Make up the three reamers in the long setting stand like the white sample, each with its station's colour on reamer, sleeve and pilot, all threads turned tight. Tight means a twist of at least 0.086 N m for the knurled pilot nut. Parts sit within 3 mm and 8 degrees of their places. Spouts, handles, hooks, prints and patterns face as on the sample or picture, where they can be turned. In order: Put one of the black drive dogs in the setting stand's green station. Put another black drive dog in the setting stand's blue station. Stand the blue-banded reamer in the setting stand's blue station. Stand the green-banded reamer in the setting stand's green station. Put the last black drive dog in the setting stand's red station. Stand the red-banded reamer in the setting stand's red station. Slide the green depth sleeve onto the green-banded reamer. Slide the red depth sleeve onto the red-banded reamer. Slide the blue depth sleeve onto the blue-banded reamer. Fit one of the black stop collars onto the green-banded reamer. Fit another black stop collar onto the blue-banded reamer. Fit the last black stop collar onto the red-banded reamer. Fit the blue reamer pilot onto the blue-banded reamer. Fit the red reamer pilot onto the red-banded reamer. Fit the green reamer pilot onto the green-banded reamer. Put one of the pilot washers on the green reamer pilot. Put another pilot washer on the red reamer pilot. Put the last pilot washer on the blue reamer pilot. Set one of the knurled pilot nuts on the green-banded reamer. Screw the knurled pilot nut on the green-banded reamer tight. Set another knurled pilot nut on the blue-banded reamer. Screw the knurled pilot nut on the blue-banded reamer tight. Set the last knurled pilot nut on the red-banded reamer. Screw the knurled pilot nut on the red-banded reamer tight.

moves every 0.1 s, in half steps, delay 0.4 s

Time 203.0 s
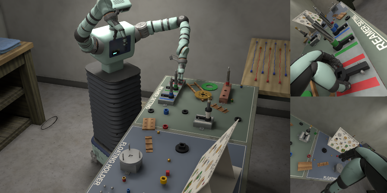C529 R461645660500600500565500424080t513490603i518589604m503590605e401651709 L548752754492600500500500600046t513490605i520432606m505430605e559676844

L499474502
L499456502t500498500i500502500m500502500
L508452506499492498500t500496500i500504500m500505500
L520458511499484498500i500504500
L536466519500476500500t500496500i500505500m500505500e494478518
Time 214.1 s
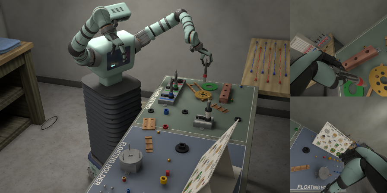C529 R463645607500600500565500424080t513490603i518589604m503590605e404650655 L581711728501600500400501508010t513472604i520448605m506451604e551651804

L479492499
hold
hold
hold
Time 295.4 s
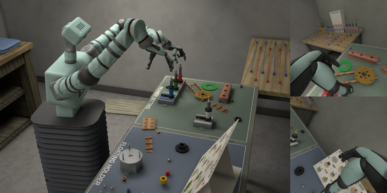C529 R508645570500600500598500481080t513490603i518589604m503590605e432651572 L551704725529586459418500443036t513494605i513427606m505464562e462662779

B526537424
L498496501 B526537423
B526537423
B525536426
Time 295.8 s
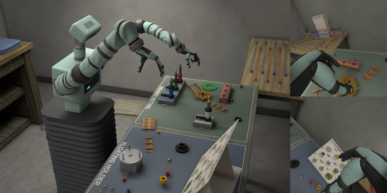C529 R497645559500600500592500462080t513490603i518589604m503590605e422651576 L570704702520586454408500461036t513494605i513427606m505464562e493662772

B523533431
B521530437
B518527444
B515523454
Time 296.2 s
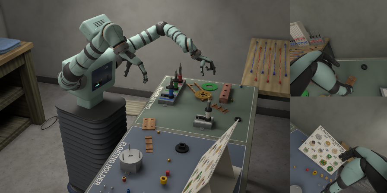C529 R481645549500600500581500441080t513490603i518589604m503590605e411651583 L585704671509586450401500483036t513494605i513427606m505464562e527662757

B511518464
B508512475
B504506487
hold
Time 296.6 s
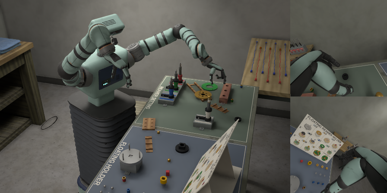C529 R469645544500600500571500429080t513490603i518589604m503590605e406651588 L591704648501586450400500499036t513494605i513427606m505464562e544661745

hold
hold
hold
hold
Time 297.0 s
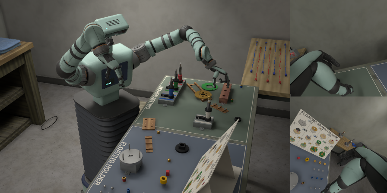C529 R464645543500600500566500425080t513490603i518589604m503590605e403651591 L593704639497586450400500505036t513494605i513427606m505464562e554661736

L510512506500498500500
L520528511500496500500
L534550518500494500500
L545568523500492500500
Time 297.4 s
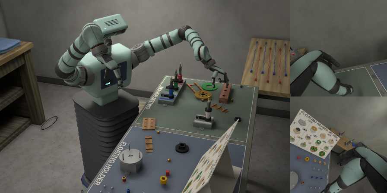C529 R463645543500600500566500425080t513490603i518589604m503590605e403651591 L592704639498586450400500505036t513494605i513427606m505464562e554662736

L551578528500492500500
L555582527500492500500
L555582527500490500500
L553580527499490498500e510536483
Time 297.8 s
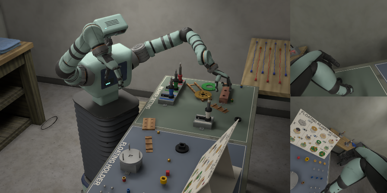C529 R463645543500600500566500425080t513490603i518589604m503590605e403651591 L599715642499586450400500501036t513494605i513427606m505464562e556666736

L552580526499490498500e508534477
L550574526500490500500e507538473
L536556519e507534478
L524534512499496498500e504524482
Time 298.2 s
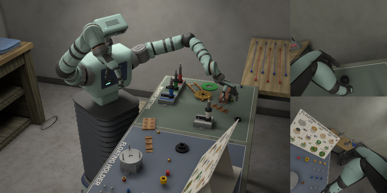C529 R463645543500600500566500425080t513490603i518589604m503590605e403651591 L612734648503586450400500494036t513494605i513427606m505464562e558674735

L510516508e503516487
L501500504e501508496
L496496501e501506496
hold
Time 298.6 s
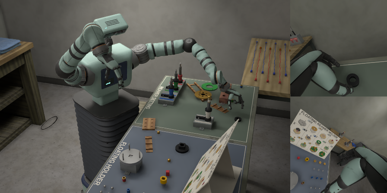C529 R463645543500600500566500425080t513490603i518589604m503590605e403651591 L621747652505586450401499489036t513494605i513427606m505464562e559681731

hold
L498506494t500498500i500501500
L499518488t500496500i500503500
L497526482
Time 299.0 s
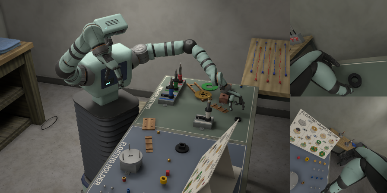C529 R463645543500600500566500425080t513490603i518589604m503590605e403650591 L621748652506586450401500489036t513494605i513427606m505464562e559682731

L499532480i500503500
L499530482t500498500
L498526484t500493499i500506499m500500498
L499518488t500499500i500501500m500499500
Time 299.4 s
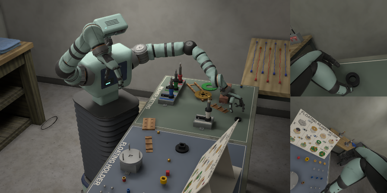C529 R463645543500600500566500425080t513490603i518589604m503590605e403650591 L621752650505587450401500489032t513492605i513429606m505464562e560684728

L498510494
L498504499m500500501
Li500499500
hold
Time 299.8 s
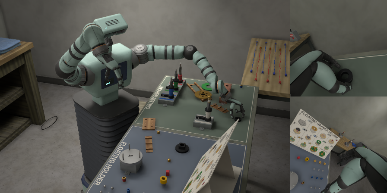C529 R463645543500600500566500425080t513490603i518589604m503590605e403650591 L622758646505586450401500489027t513488604i513433605m505464561e560688724

Lt500497500i500503500
Lt500495500i500505500
hold
Lt500495500i500506500
Lt500496500i500506500
Lt500496500i500506500
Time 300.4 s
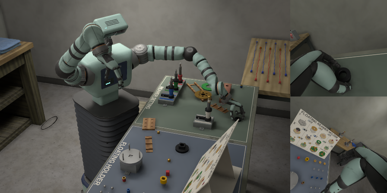C529 R463645543500600500566500425080t513490603i518589604m503590605e403650591 L622759645506586450401500489028t513488605i513433606m505463562e560690722

Lt500497499i501505499
Lt500492498i501508498m500500498
Lt500488497i501511497m500500497
hold
Lt501488498i501511498m500500497
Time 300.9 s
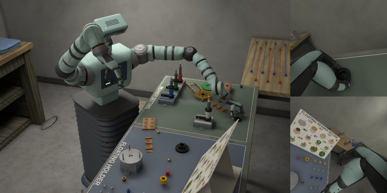C529 R463645543500600500566500425080t513490603i518589604m503590605e403650591 L622759645506586450401500489021t513484605i513438606m505464562e560690722

Lm500500497
hold
L498492501
L498478501m500500497
L496460501
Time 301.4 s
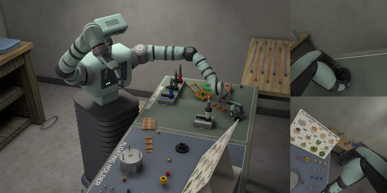C529 R463645543500600500566500425080t513490603i518589604m503590605e403650591 L622759645506586450401500489020t513483604i512439605m505464559e560690722

L497450503
L497444503
L496434501m500499498e497464503
L498426501
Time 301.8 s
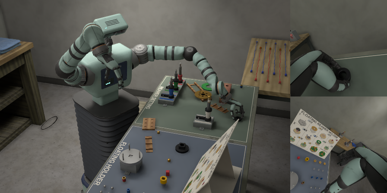C529 R463645543500600500566500425080t513490603i518589604m503590605e403650591 L622757645506586450401500489020t513483604i512439605m505463556e560688723

L498438501
L496458501
L499476502
L499490502
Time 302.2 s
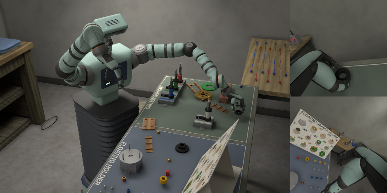C529 R463645543500600500566500425080t513490603i518589604m503590605e403651591 L622744645506586450401500489020t513483604i512439605m505463553e559680726

hold
hold
hold
hold
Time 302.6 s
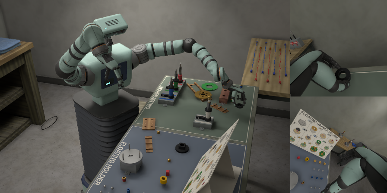C529 R463645543500600500566500425080t513490603i518589604m503590605e403651591 L622737645506587450401500489020t513483604i512439605m505462553e559678727

L496496501
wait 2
B498502503
B491507514
L497496505 B480514528
B470521542
L499494519498500501500 B462526554
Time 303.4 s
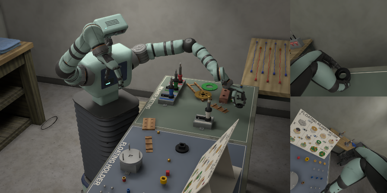C529 R463645543500600500566500425080t513490603i518589604m503590605e403651591 L622737645506586450401500489020t513483604i512439605m505462553e559678727

L498494515 B455530563
B451533569
B449534572
B449533571
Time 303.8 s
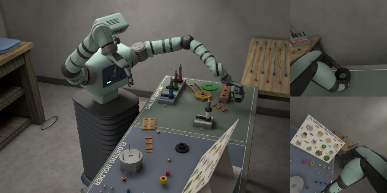C529 R478646557500600500573501432080t513490603i518589604m503590605e415650603 L625737675511587451402500479020t513483604i512439605m505462553e553678758

B452531567
B458528560
B465524550
B474518537
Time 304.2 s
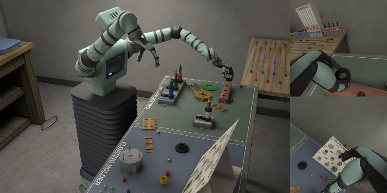C529 R503645599500600500586500449080t513490603i518589604m503590605e432650628 L623737744520586454409500459020t513483604i512439605m505462553e535678808

B484512523
hold
hold
hold
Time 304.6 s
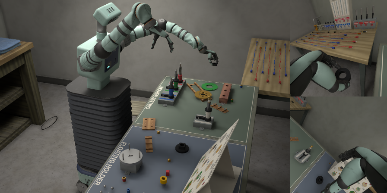C529 R515644631500600499593500463080t513490603i518589604m503590605e441651645 L611737793527586457416500445020t513483604i512439605m505462553e518678836

hold
hold
hold
hold
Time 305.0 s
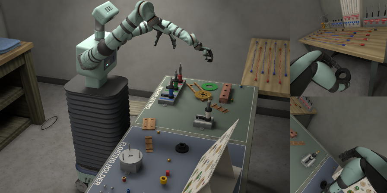C529 R519645639500600500594500467080t513490603i518589604m503590605e443651651 L607737805529586459419500442020t513483604i512439605m505462553e513678844

hold
hold
hold
L496478501
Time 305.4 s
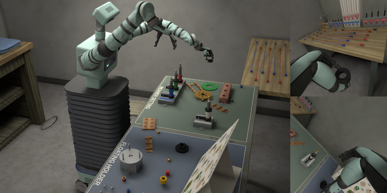C529 R518645639500600500594500467080t513490603i518589604m503590605e442650651 L607737805529586459419500442020t513483604i512439605m505462553e512678845

L494454502
L494424502
L493404498
L484394486500504500500
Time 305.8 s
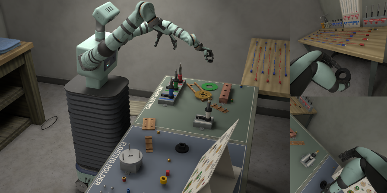C529 R519645638500600500594500466080t513490603i518589604m503590605e442651651 L607737804529587459419500442020t513483604i512439605m505462553e512677845

L468398473500508500500
L445422457500514500500e482460509
L426454439500518500500
L418478433500520500500
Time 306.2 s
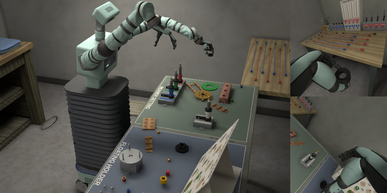C529 R518645638500600500594500467080t513490603i518589604m503590605e442651651 L606720804529586459419500442020t513483604i512439605m505462553e510670847

L418492431500520500500
L417498429501522502500
L415498429501522502500
L415498429499522502500t502489498i501512497
